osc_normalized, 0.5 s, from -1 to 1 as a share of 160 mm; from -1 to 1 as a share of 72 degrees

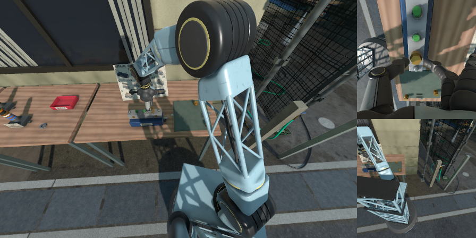R 499 534 995, 0 0 -100, 97 25 0, 35, tips 0 -30 176, 30 125 157, 0 28 178, -30 124 158. Base. Camera 10 221 1626, 56 13 -82, 23 -97 0

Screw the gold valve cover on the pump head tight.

[-0.001, 0.005, -0.001, 0.003, 0.003, 0.705, 0.55, 0.000, 0.000, 0.000, 0.000, 0.000, 0.000, 0.000, 0.000, 0.000, 0.000, 0.000, 0.000, 0.000, 0.000, 0.000]
